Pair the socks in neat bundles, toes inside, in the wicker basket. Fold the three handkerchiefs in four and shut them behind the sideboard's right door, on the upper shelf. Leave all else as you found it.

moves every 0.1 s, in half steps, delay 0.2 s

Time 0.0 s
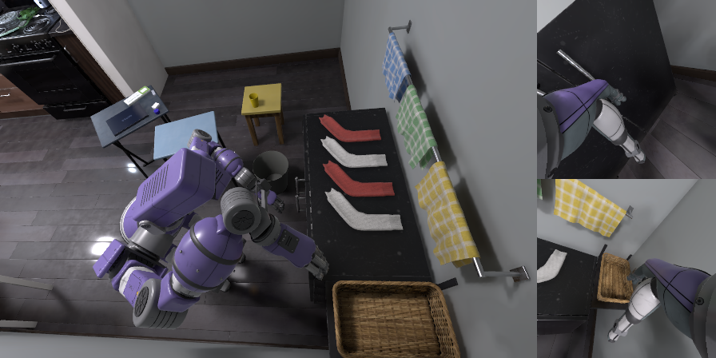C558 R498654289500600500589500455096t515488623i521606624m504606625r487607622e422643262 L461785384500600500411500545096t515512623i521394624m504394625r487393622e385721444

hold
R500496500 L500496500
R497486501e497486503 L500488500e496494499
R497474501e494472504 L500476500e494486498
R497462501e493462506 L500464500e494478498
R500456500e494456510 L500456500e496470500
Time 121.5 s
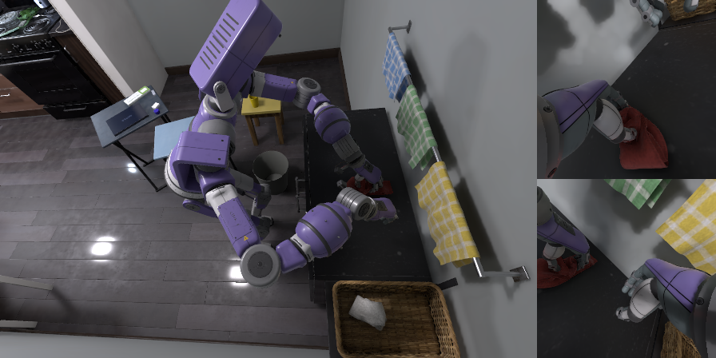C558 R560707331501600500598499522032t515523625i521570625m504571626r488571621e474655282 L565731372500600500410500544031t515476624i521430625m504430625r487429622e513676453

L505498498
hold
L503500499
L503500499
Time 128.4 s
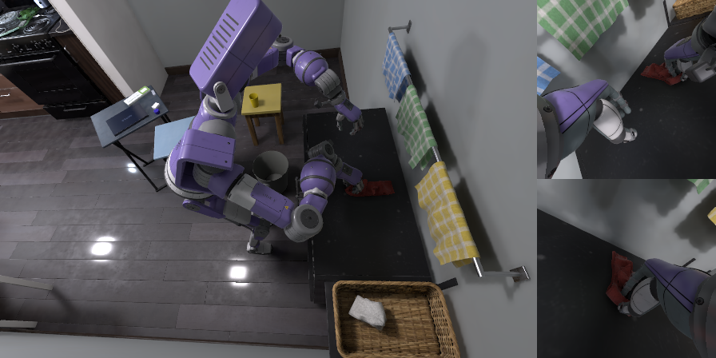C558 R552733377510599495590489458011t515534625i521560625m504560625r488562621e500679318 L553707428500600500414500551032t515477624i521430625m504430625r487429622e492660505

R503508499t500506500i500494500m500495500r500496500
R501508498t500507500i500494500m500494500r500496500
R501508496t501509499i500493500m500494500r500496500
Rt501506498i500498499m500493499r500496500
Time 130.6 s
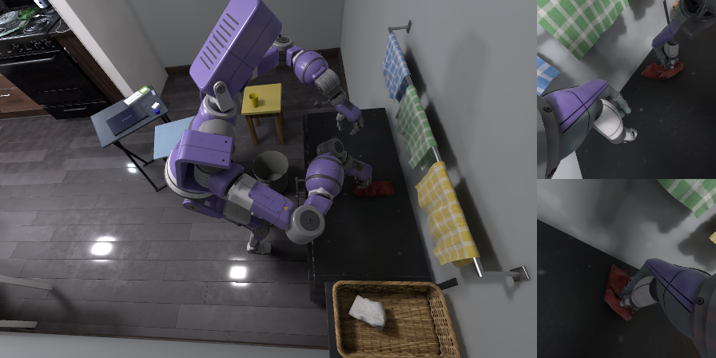C558 R560722375508600498596492474000t514542625i521554627m501551625r488547621e502671313 L553707428500600500414500551032t515477624i521430625m504430625r487429622e492660505

R536488495501482503500
R536490495500484504500
R532492495501486503500
R525496497502488501500
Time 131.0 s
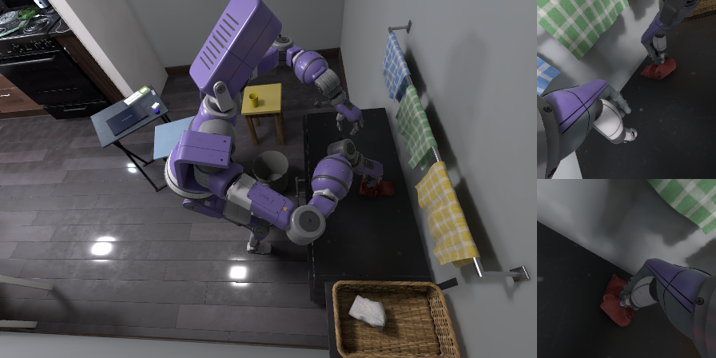C558 R568719374505600499599495488000t514542625i522554627m501551625r488547621e502668312 L553707428500600500414500551032t515477624i521430625m504430625r487429622e492660505

R512500496500494500500
hold
R500500500
hold
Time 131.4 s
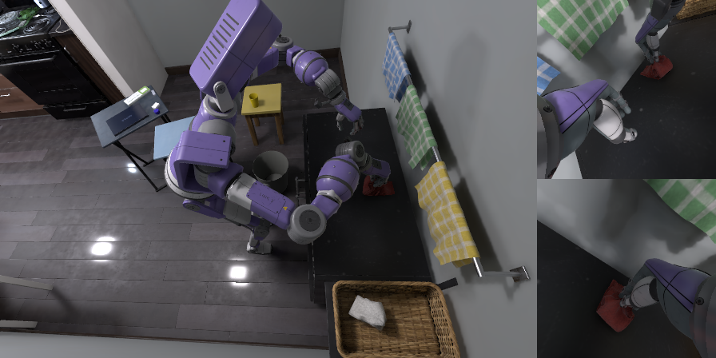C558 R571719374505600500600495492000t514542625i522554627m501551625r488547621e502667312 L553707428500600500414500551032t515477624i521430625m504430625r487429622e492660505

hold
R509500499499498502500e506490502
R520500499501494503500
R531502497500490504500
R536504497500488504500
R537504497500488504500
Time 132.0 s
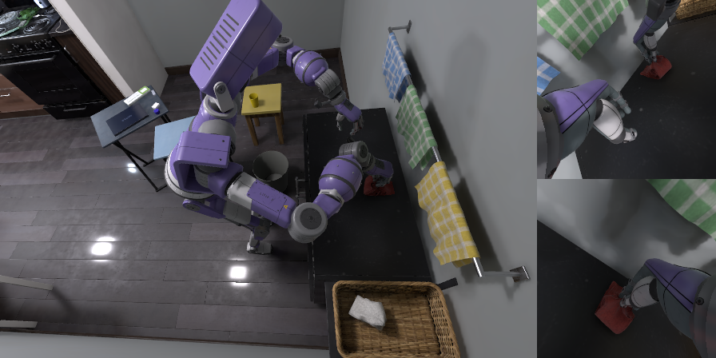C558 R575719374502600500600498496000t514542625i522554627m501551625r488547621e504666313 L553707428500600500414500551032t515477624i521430625m504430625r487429622e492660505

R537508497500488504500
R536512497500488504500
R536518497500490504500
R534522496499492502500
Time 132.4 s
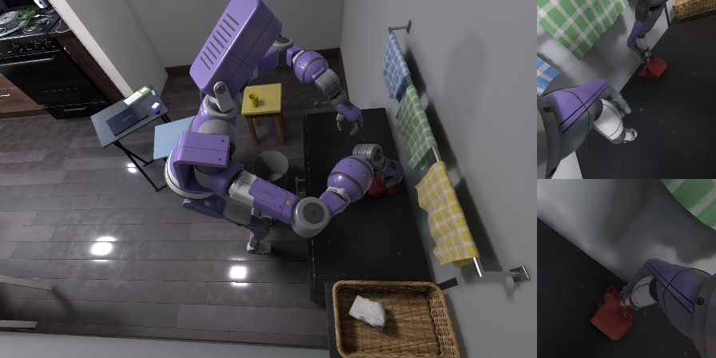C558 R582721373499600500600501505000t514542625i522554627m501551625r488547621e506665318 L553707428500600500414500551032t515477624i521430625m504430625r487429622e492660505

R529526498499492502500
R522530498499494504500
R518532498499496502500
R511530500500498500500
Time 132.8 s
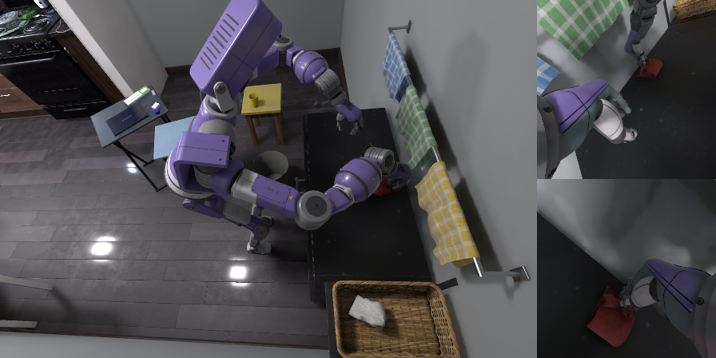C558 R589727373495600499599505511000t514542625i522554627m501551625r488547621e508667323 L553707428500600500414500551032t515477624i521430625m504430625r487429622e492660505

R504524500
hold
R500506500
hold
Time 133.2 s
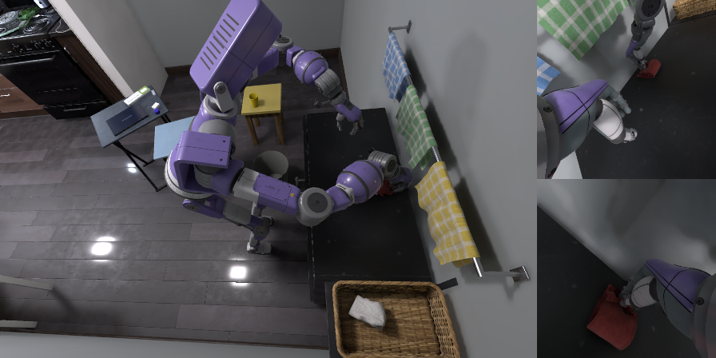C558 R590731373495600499599505512000t514542625i522554627m501551625r488547621e508669326 L553707428500600500414500551032t515477624i521430625m504430625r487429622e492660505

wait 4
Rt506539479i497476488m503491495r500502501
R501500498t503518491i499491495m502499497r499509501
R501500498501500498500t501495498i499508500m503510500r500515500
Rt501487499i499510499m502512500r500512500
R502500501501500498500t501485500i499510499m502511501r500509500
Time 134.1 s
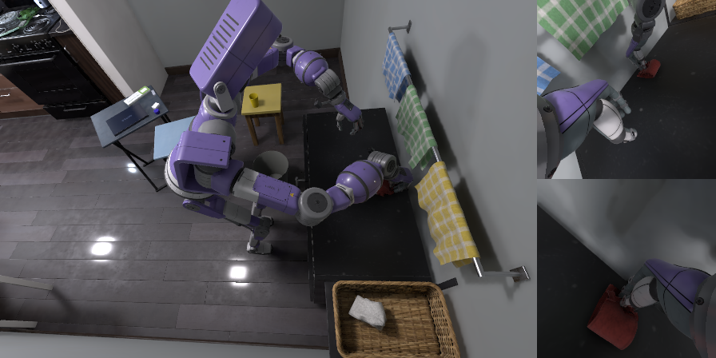C558 R590731373496600499599504512000t514542625i522555626m502554624r487552622e508669326 L553707428500600500414500551032t515477624i521430625m504430625r487429622e492660505

Rt501486500m501505501r500505500
R502500501501500498500t500490500i500501500e501492498
R500500500t500494500m500499500
R500498500499500497500
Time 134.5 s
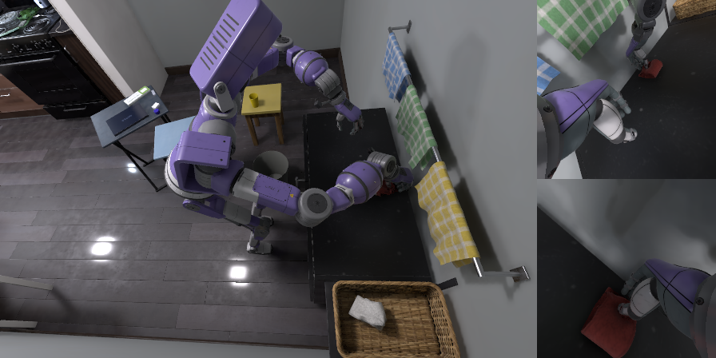C558 R591731373497600500599503512023t515528624i521565625m505565625r487564622e508669325 L553707428500600500414500551032t515477624i521430625m504430625r487429622e492660505

R500500500t500500501
R501500498501500498500t500501501
Rt500502501
R502500501t500503500
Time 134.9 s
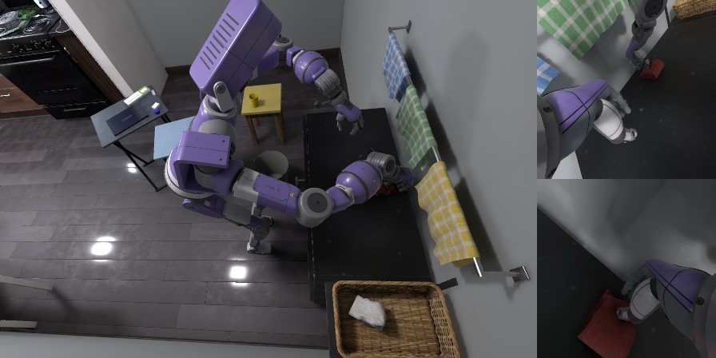C558 R591730373499600499599502512025t515524624i521564625m505565625r487565622e508668325 L553707428500600500414500551032t515477624i521430625m504430625r487429622e492660505

R502498501501500498500t500503500
Rt500503500
hold
Rt500502500
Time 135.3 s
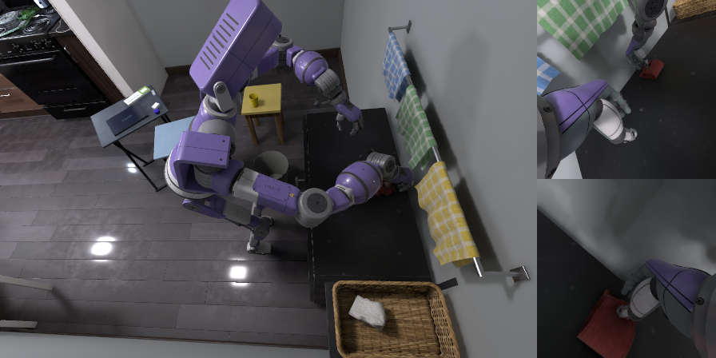C558 R591730373500600500599500512022t515527625i521564625m505565625r487565622e508669324 L553707428500600500414500551032t515477624i521430625m504430625r487429622e492660505

hold
hold
R500480500500500494500t499501500
R497460501501498487500
R492454499501494486500
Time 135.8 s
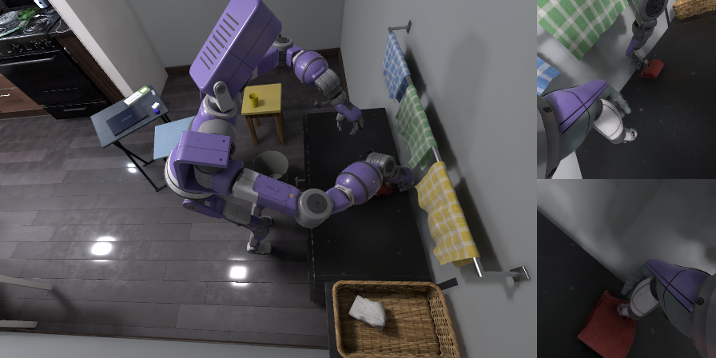C558 R591729373501600500599499512020t515529625i521564625m505565625r487565622e508668323 L553707428500600500414500551032t515477624i521430625m504430625r487429622e492660505

R482460497502488488500
R472464495502484488500t500499500
R464468494502482488500
R474482494501488492500
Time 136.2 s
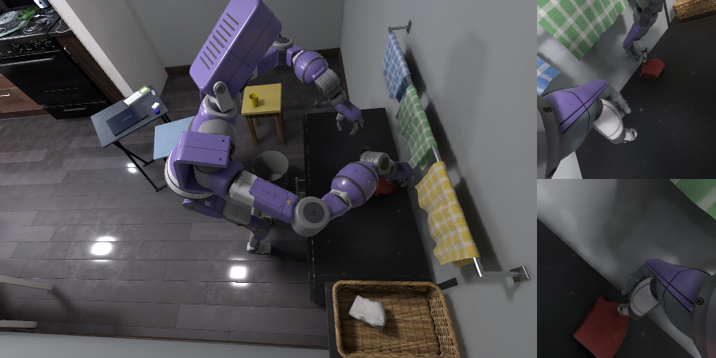C558 R588720372512599502597488519020t515530625i521564625m505565625r487565622e504666314 L553707428500600500414500551032t515477624i521430625m504430625r487429622e492660505

hold
hold
hold
hold
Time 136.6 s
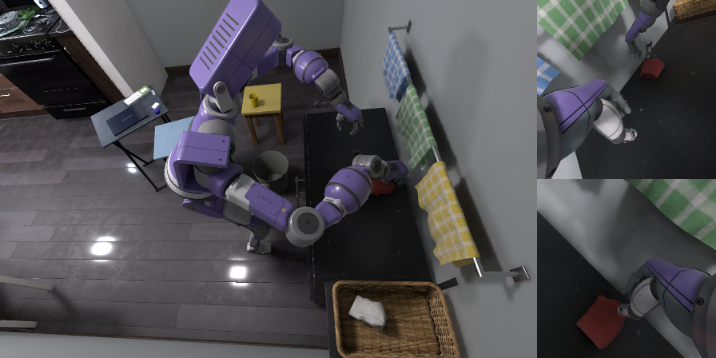C558 R585717372515599503596485524020t515529625i521564625m505565625r487565622e501666310 L553707428500600500414500551032t515477624i521430625m504430625r487429622e492660505

R497498501498494499500t500496500i500505500m499505500r500505500
R493498502496488499500t500490500i500510500m499510500r500511500
R491498501495482496500t500485500i500515500m500515500r500512500
R489498500493478495500t501483500i500516500m500516500r500513500
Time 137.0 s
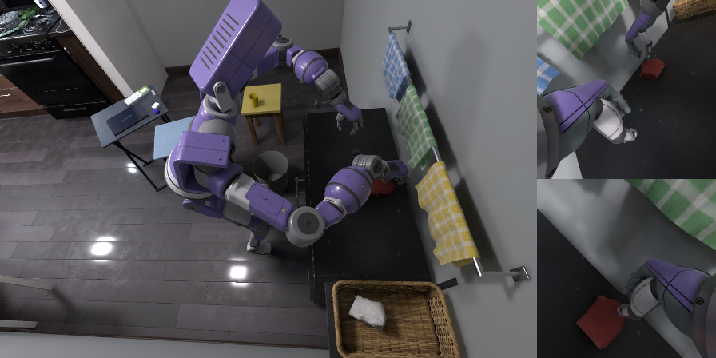C558 R584717372516599503594484529030t514525625i521569625m504570625r487570622e501666309 L553707428500600500414500551032t515477624i521430625m504430625r487429622e492660505

R489496502491474495500t501482500i500517500m500517500r500516500
R489496502493474495500t500482500i500517500m500517500r500518500e494484487
R489498500493476495500t500483499i500517500m500517500r500519500e494484487
R489500500491476495500t500487499i500510500m500513500e492488486
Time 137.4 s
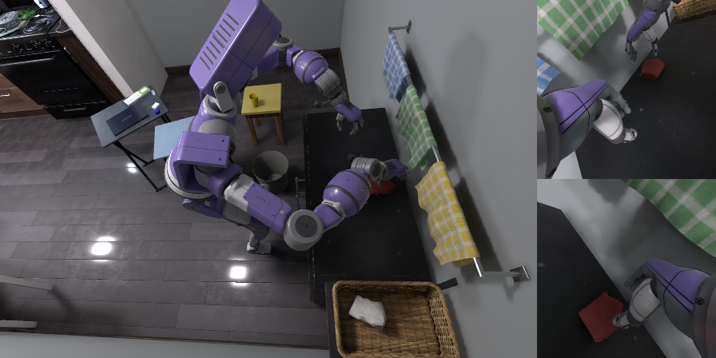C558 R582716372519598501587483546074t515502625i521592626m504591626r487590622e500664307 L553707428500600500414500551032t515477624i521430625m504430625r487429622e492660505

R491500501492474493500i500506499r500508499e495490490
R491498501493474495500
R491500501493474495500
R492500499493476495500
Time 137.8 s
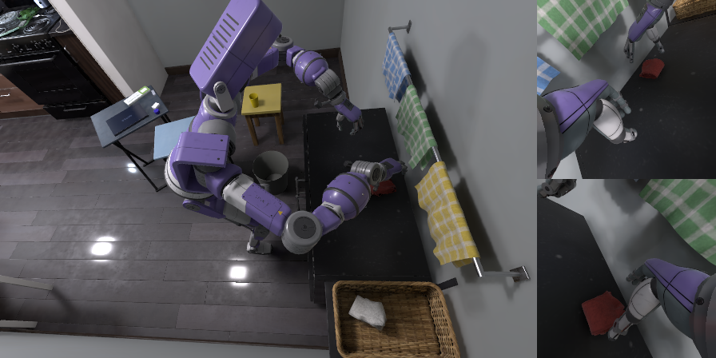C558 R580716372524597499575482563096t515490624i521602625m504604626r487604621e499661304 L553707428500600500414500551032t515477624i521430625m504430625r487429622e492660505

R492500499493476495500
R493500502493474495500
R495500502493474497500
R496502500494474500500
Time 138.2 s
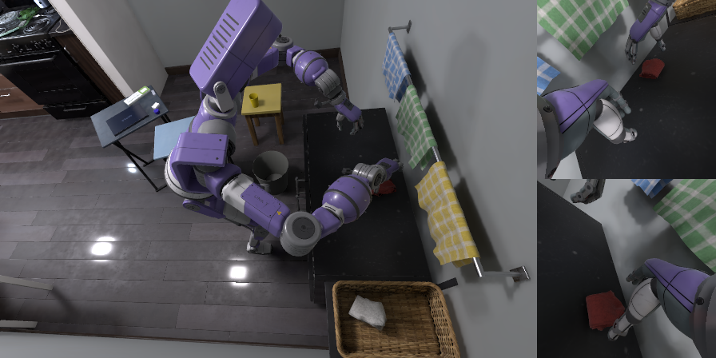C558 R578716372528596499559483579096t515490624i521602625m504604626r487604621e498659303 L553707428500600500414500551032t515477624i521430625m504430625r487429622e492660505

R496502500494474500500
R496502500494474498500
R496502500494472498500
R494504500494472500500
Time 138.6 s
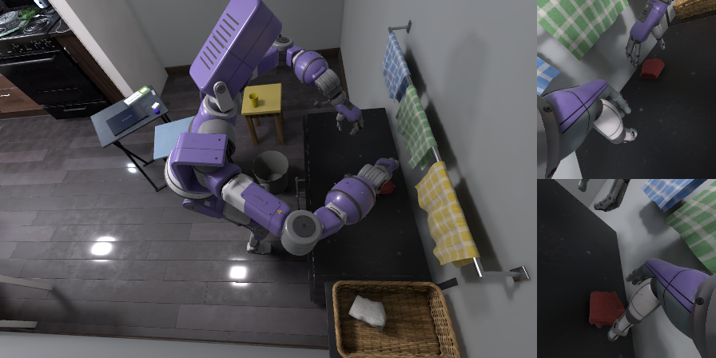C558 R577716372529596501543486589096t515490624i521602625m504604626r487604621e499658303 L553707428500600500414500551032t515477624i521430625m504430625r487429622e492660505

R496506500494474500500
R498506499492474499500
R496506499492474499500
R496506499494474500500
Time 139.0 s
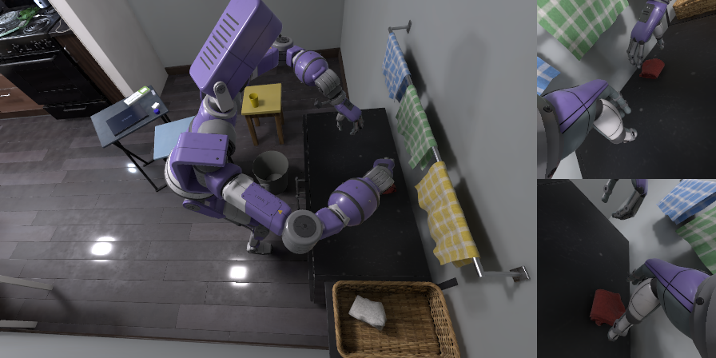C558 R577717372530595502526490596096t515490624i521602625m504604626r487604621e500660305 L553707428500600500414500551032t515477624i521430625m504430625r487429622e492660505

R498504499496478499500
R500502500496484499500e505498508
hold
hold
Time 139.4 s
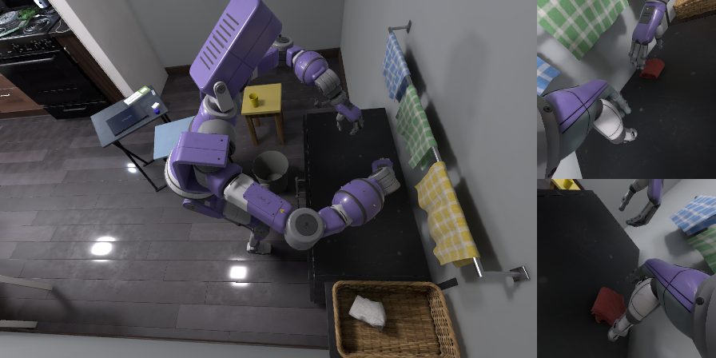C558 R576718372530595503509494599096t515490624i521602625m504604626r487604621e501662307 L553707428500600500414500551032t515477624i521430625m504430625r487429622e492660505

R500502500500500500500
hold
hold
R504508500
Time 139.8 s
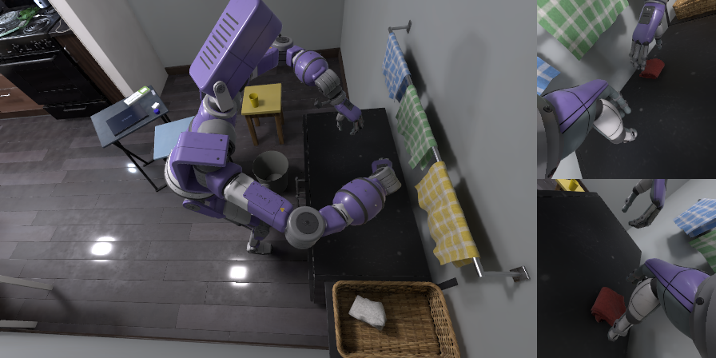C558 R576718372530595503509494599096t515490624i521602625m504604626r487604621e501661308 L553707428500600500414500551032t515477624i521430625m504430625r487429622e492660505

R508518501498498499500
R510528502497496501500
R512532502497494501500
R512534502
